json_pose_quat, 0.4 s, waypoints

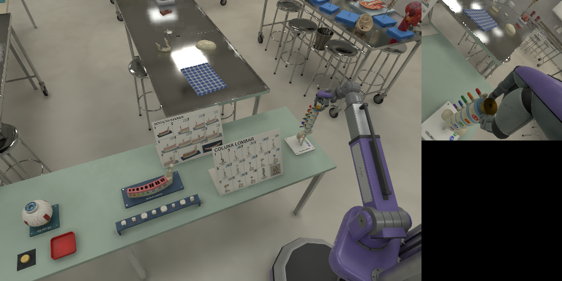R 508 -503 359, 0 1 -100, 93 -37 -1, 12, tips 15 26 122, 15 69 123, 6 36 87, -9 32 78, -18 32 70. Base. Camera 402 798 1390, 34 -55 -76, -83 -56 3
{"arm": {"position": [0.508, -0.503, 0.359], "rotation": [0.004, -0.828, -0.561, 0.000], "gripper": 0.012, "thumb": [0.015, 0.026, 0.122], "index": [0.015, 0.069, 0.123], "middle": [0.006, 0.036, 0.087], "ring": [-0.009, 0.032, 0.078], "little": [-0.018, 0.032, 0.070]}, "base": [0.000, 0.000, 0.000]}

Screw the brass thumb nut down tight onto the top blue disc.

{"arm": {"position": [0.509, -0.502, 0.359], "rotation": [0.001, -0.987, -0.159, -0.001], "gripper": 0.000, "thumb": [0.019, 0.057, 0.109], "index": [0.021, 0.035, 0.112], "middle": [0.006, 0.033, 0.081], "ring": [-0.008, 0.030, 0.072], "little": [-0.016, 0.031, 0.064]}}
